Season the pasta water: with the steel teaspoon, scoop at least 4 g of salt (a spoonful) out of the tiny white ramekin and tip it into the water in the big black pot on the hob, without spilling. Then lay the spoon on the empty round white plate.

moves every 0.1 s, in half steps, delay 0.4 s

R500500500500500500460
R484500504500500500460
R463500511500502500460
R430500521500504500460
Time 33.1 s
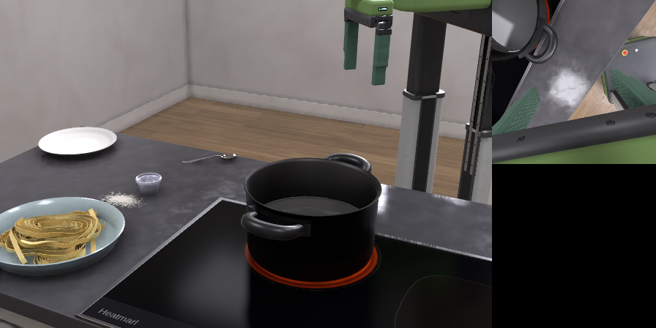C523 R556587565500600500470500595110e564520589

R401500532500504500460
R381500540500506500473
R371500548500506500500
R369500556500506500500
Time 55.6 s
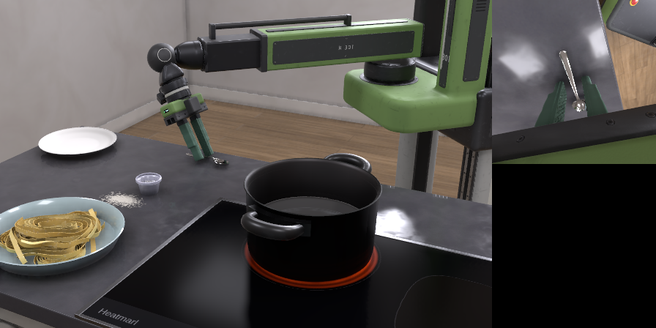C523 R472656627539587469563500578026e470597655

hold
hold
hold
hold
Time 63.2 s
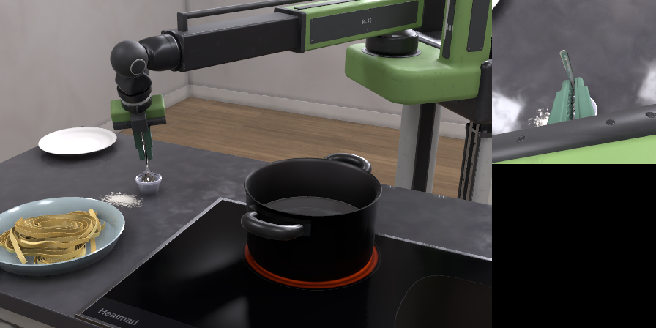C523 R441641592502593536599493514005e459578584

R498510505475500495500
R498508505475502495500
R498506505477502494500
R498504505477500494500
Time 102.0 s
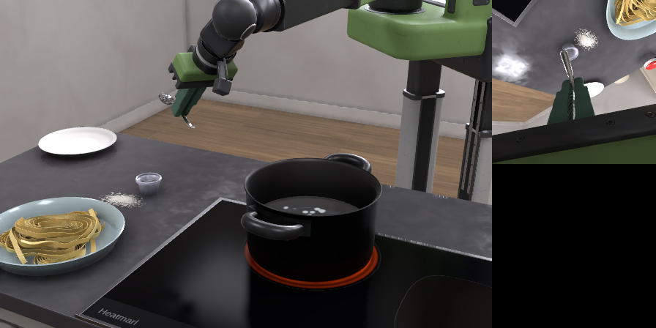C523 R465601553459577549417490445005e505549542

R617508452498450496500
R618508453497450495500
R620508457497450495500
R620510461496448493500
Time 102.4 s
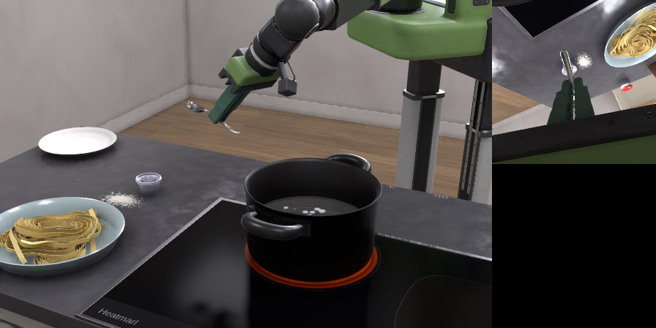C523 R483601544447577535435490425005e529549543

R621512463498448492500
R622514465497450490500
R625518463498450488500
R629524461497454481500
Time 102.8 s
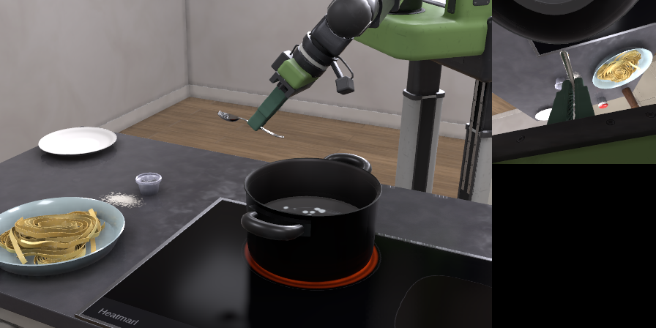C523 R501602536441579519457490410005e548549547

R626530460497458477500
R609538463497468468500
R587542463496478459500
R560544468498486454500
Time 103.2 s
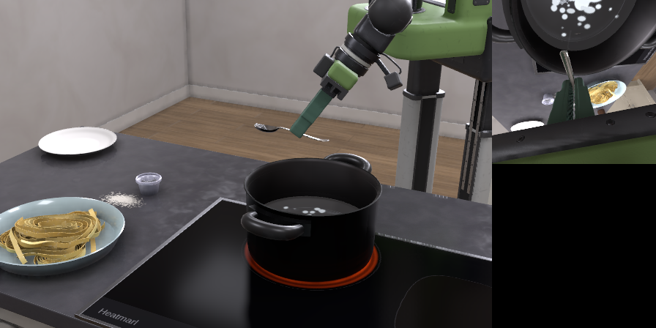C523 R522604530443582500486490401005e564549553

R538542473500492448500
R523536479501494447500
R514528484501496447500
R503518489501496447500
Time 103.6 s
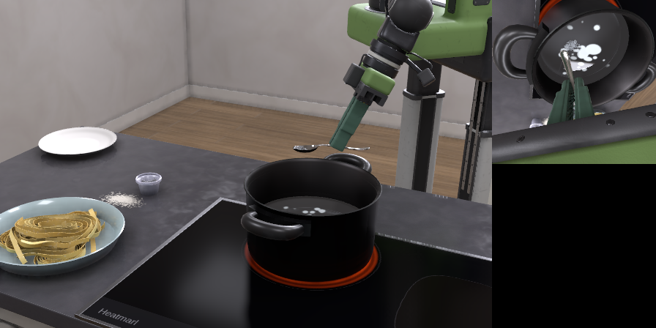C523 R539610524458590490501490401005e572549556

R495510491501498447500
R488500495501498447500
R485492497501500447500
R480484497502500449500
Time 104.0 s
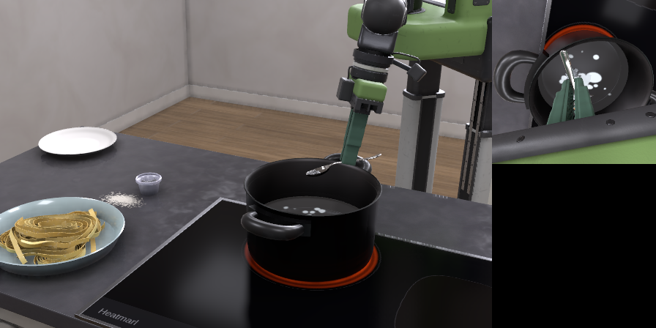C523 R543615521484598490502490401005e562549552

R477476499502500449500
R475468500502500449500
R472460499502500449500
R472452499501500447500
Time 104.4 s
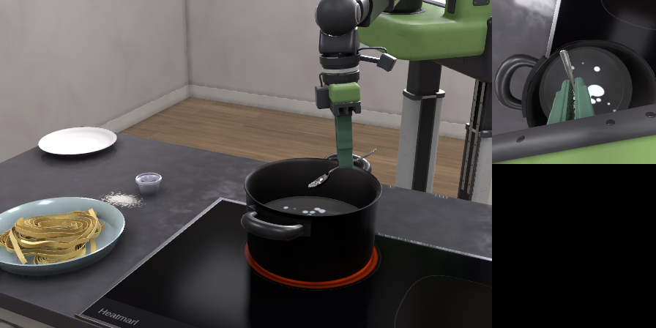C523 R541616520512599491500491400005e545549550

R472444499501500447500
R470436500501500447500
R470432498502500449500
R472434499502500453500
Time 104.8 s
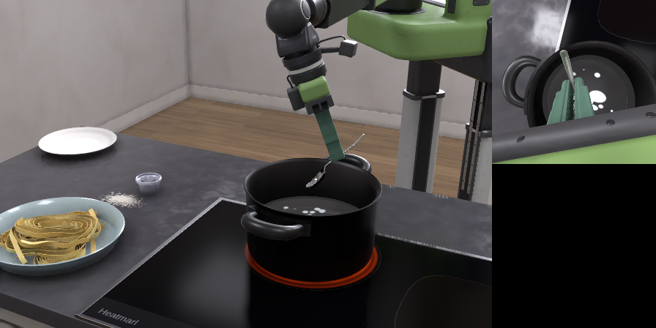C523 R538611520538592492497492400005e526549548

R475442500503500462500
R482458500500500475500
hold
hold
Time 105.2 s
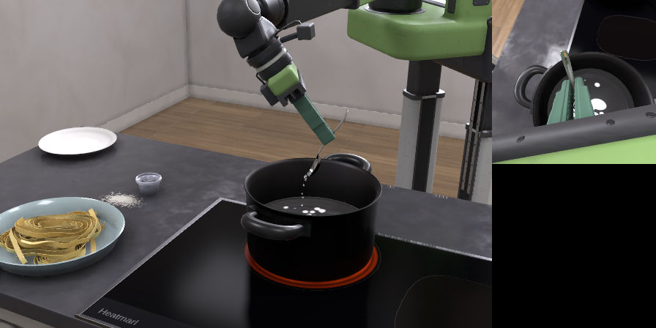C523 R534603520559580492495494400005e507549546

hold
hold
hold
hold
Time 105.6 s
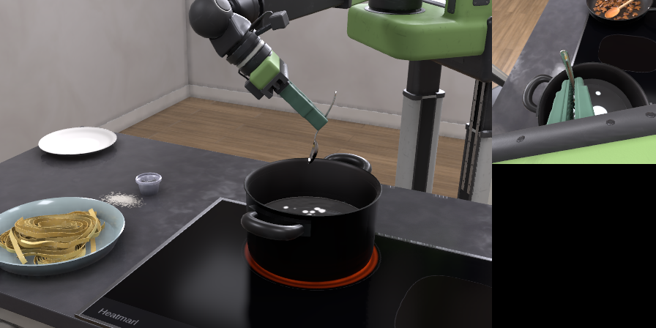C523 R531596520572569493495495400005e497549545

hold
hold
R482500517
R461500537501504502500
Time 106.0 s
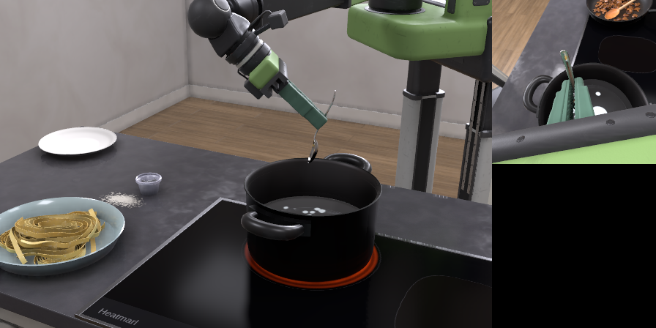C523 R531596520572569493494495400006e496549545

R433502565501506502500
R412504585501510502500
R397508595500510504500
R388512596501510506500
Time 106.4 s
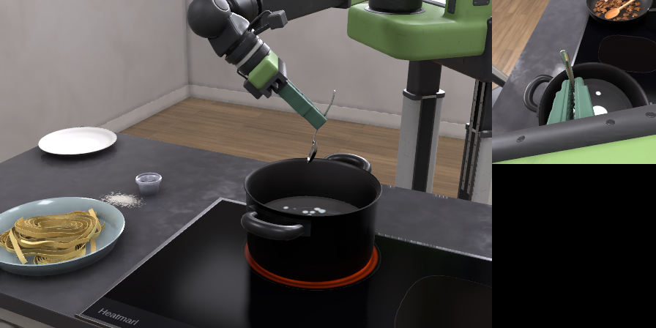C523 R530596520572569493494495400006e496549545

R381514592500510509500
R379516587501510511500
R377520588502510512500
R377522588503510514500
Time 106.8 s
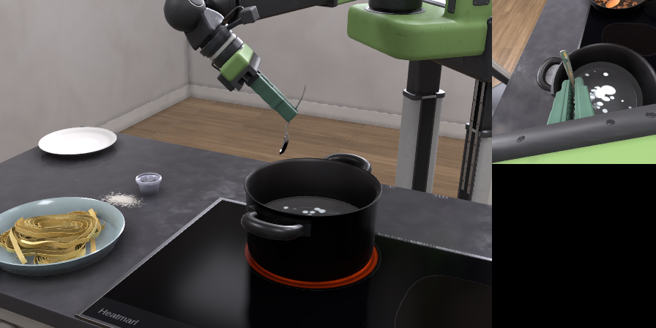C523 R516596533571570489489495401006e487549557

R379526591502510517500
R381528592503510519500
R383530596503508523500
R384534598504508525500
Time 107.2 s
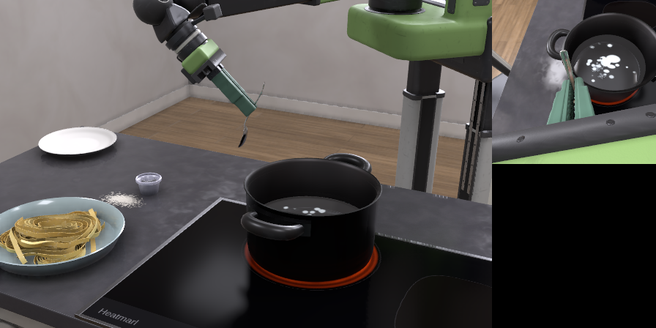C523 R498599546567573486484495401006e473550572

R386536601505508527500
R387538603506508528500
R389538606508506532500
R389538606509506534500
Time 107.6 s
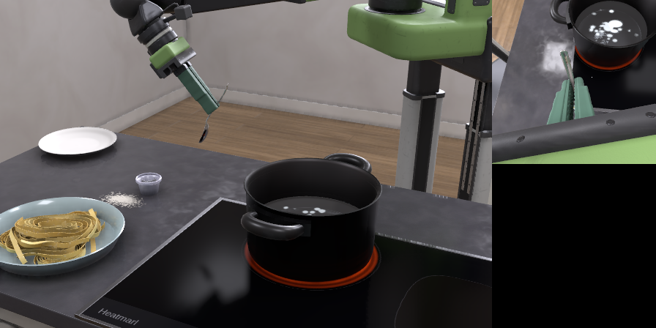C523 R480603561558579483480494402006e461550586

R390536608510506536500
R390534608511506537500
R389532611511506542500
R390528613512504544500
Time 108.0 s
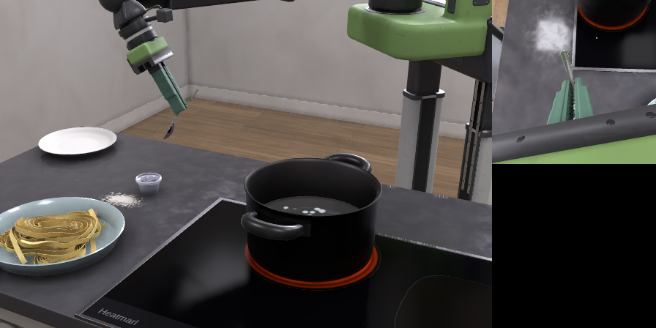C523 R464607574547586483477494403006e453550599

R390524613514504544500
R389518615514504544500
R386512615515504546500
R386506617515504546500
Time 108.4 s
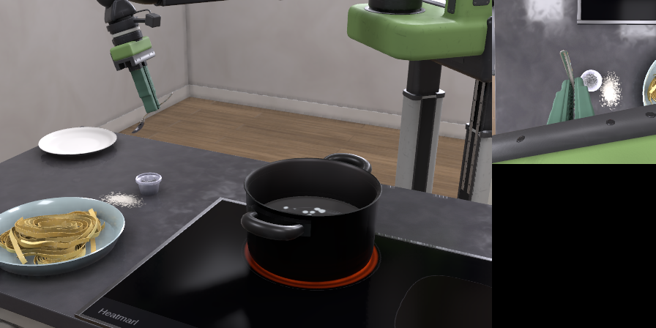C523 R445613593527595487474494404006e449550612

R386498615516504548500
R387492616518504547500
R388484614518504547500
R386476615518504547500
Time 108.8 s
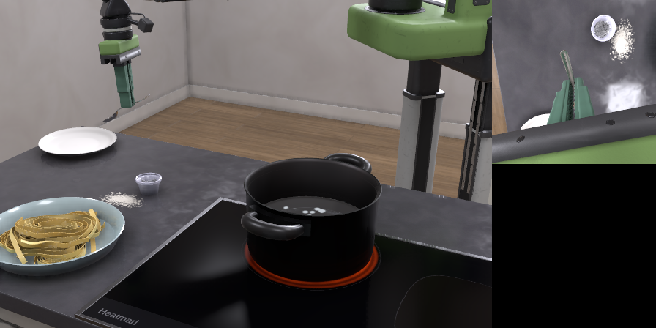C523 R428616611504600493474495404006e448549624

R387468612518502547500
R391462610519502544500
R404462596516502539500
R420466581512502532500
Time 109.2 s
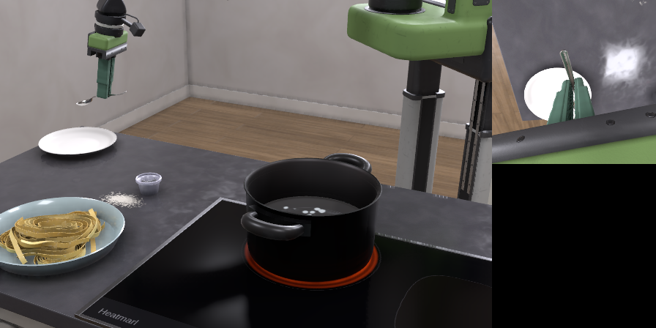C523 R411615628480598502473497404006e447549635

R447474553509500522500
R469484528505500513500
hold
hold
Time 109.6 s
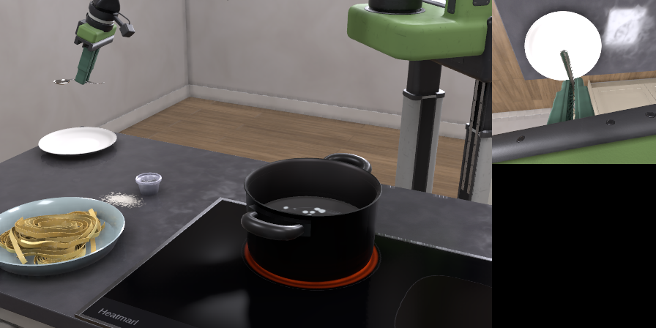C523 R395610645459591511472499404006e446550644

hold
hold
hold
hold
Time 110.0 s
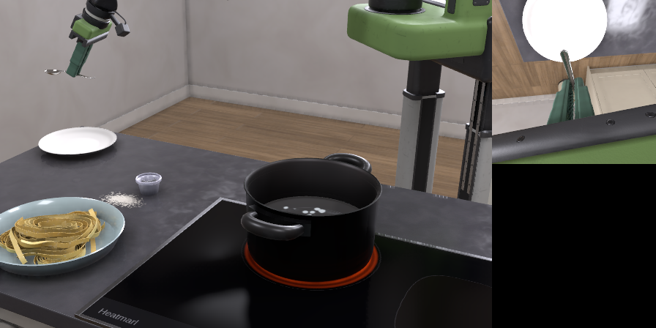C523 R390608650453587514472500404006e445550648

hold
hold
hold
R500502500
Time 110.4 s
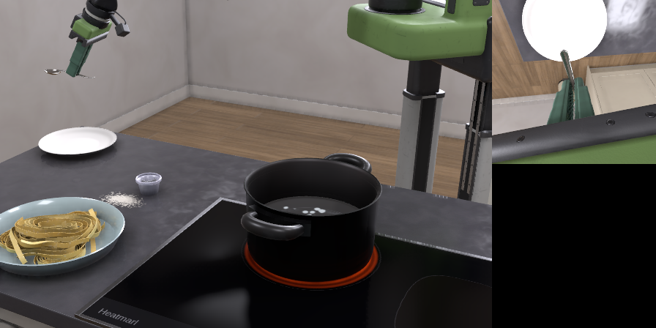C523 R389608650453587514472500404006e445550648

R500510500e499510498
R500524500e499524498
R500540500e499538498
R500554500e497552499
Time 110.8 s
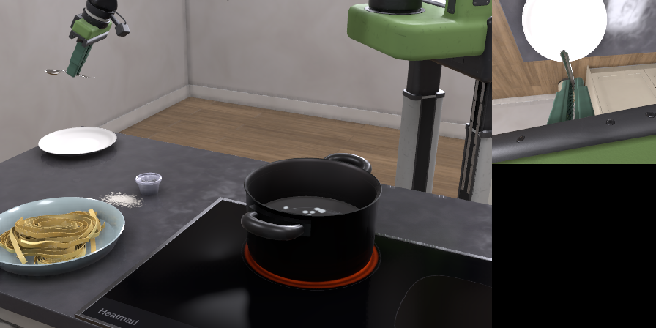C523 R389608650453587514472500404006e445550648

R500568500e494560501
R500576500e489562501
R500578500e489564501
R500574500e494564501
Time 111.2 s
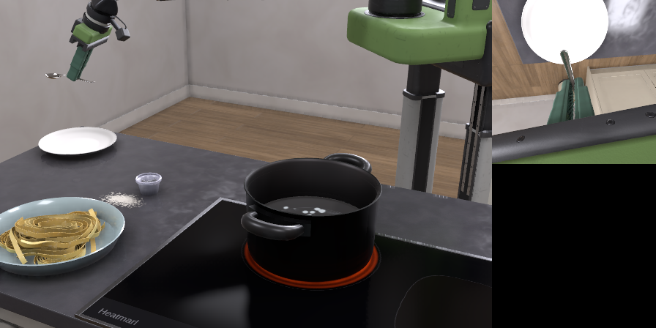C523 R390610650453587514472500404006e445552648

R500572500e497564499
R500572500e497564499
R500572500e497564499
R500574500e497564499
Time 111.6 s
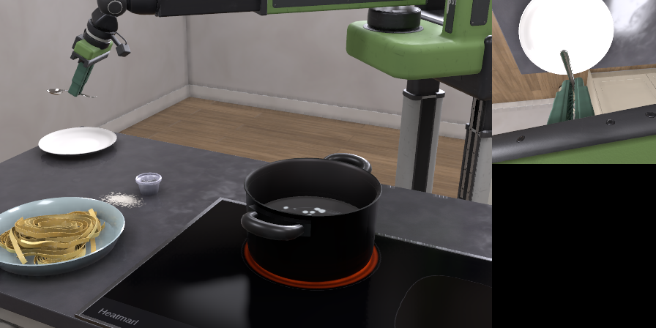C523 R390622650454588513472500404006e444562648

R500570500e499564498
R500570500e499564498
R500572500e499564498
R500570500e497564499
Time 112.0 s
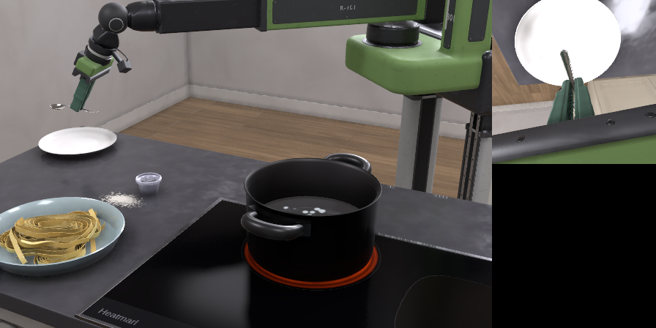C523 R390632650454588513472500404006e444572648

R500572500e497564499
R500566500e502564499
R500558500e505562497
R500542500e505548497
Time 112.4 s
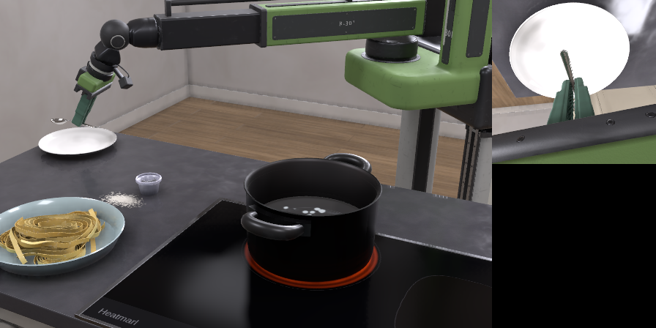C523 R390642650454588513472500404006e444582648

R500526500
R500510500
hold
hold
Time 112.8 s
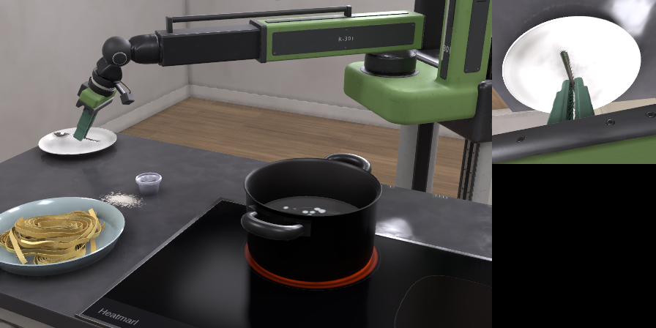C523 R390650650454588513472500404006e445592648

hold
R500500500500500500524
hold
hold
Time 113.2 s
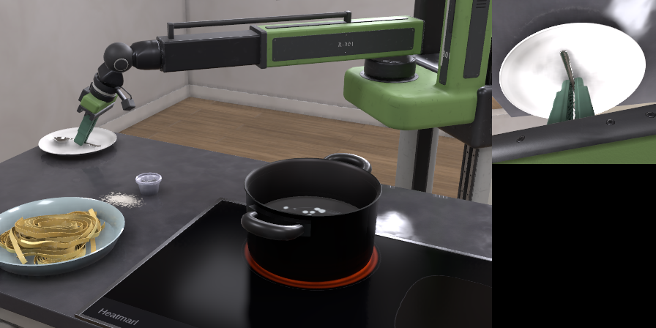C523 R390654650453587514472500404006e445595648

hold
hold
hold
R500496500
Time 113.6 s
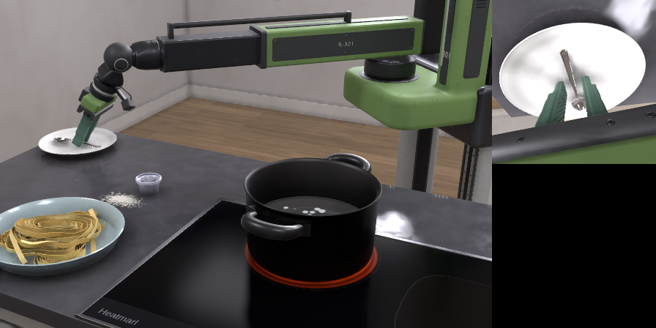C523 R390654650453587514472500404030e445595648

R500484500e499484498
R500468500e499468498
R500450500e502454499
R500434500e505444497
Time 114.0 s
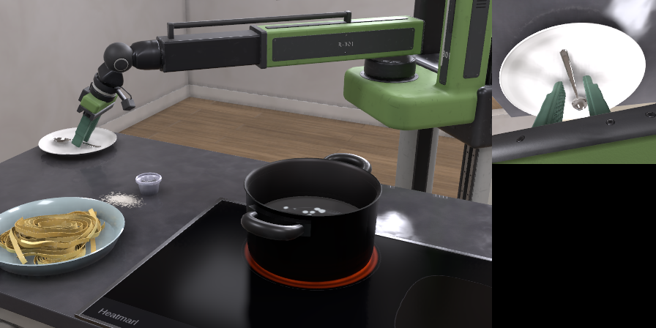C523 R390654650453587514472500404030e445595648

R500426500e508438498
R500426500e505436497
R500424500e505436497
R500428500e502436499
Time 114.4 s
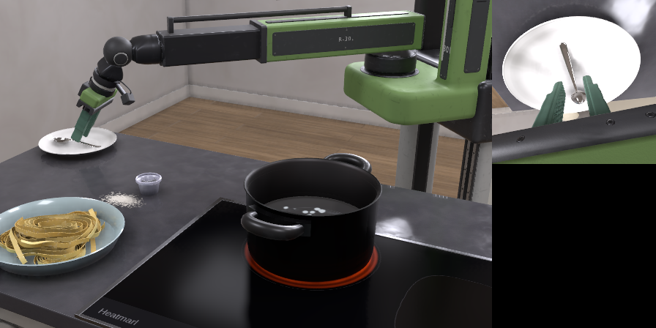C523 R390649650452587514472500404030e445592648

R500428500e502436499
R500430500e499436498
R498438501e494436501
R498452501e489446501
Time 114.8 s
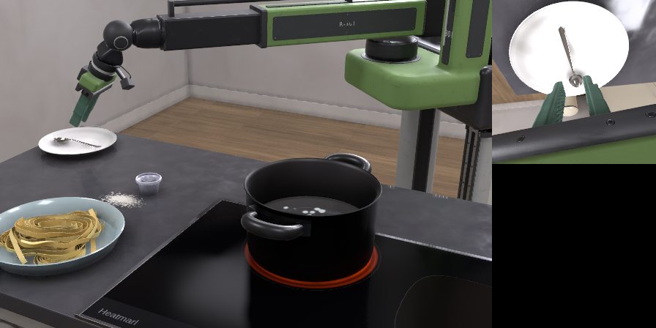C523 R390638650451586514472500404030e446582648

R500470500e491466500
hold
hold
hold
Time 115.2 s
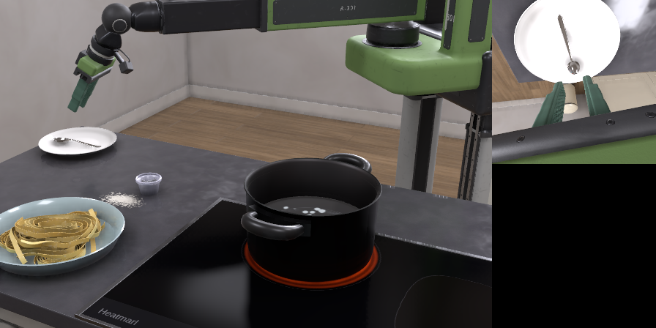C523 R390629650452586514472500404030e446572648

hold
hold
hold
hold
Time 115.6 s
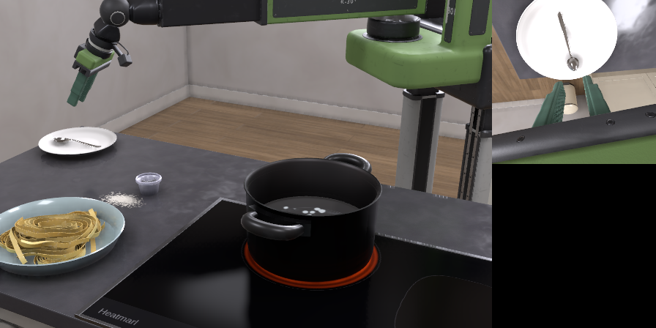C523 R390626650453587514472500404030e445568648

hold
hold
hold
hold
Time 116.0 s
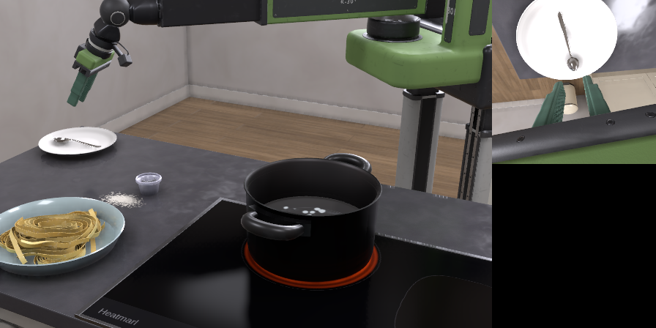C523 R390626650453587514472500404030e445568648

hold
hold
hold
hold
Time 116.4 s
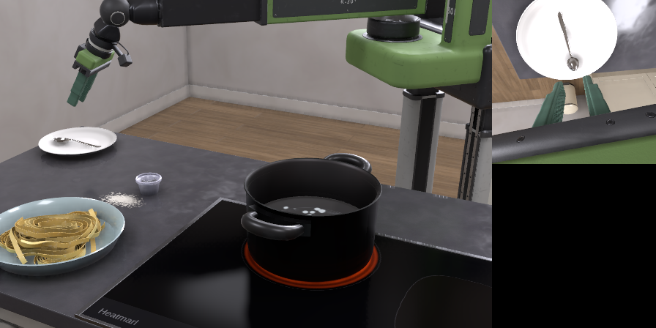C523 R390626650453587514472500404030e445568648

hold
hold
hold
hold
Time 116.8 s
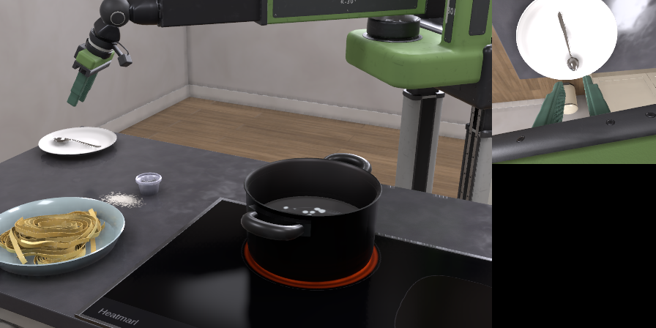C523 R390626650453587514472500404030e445568648

done
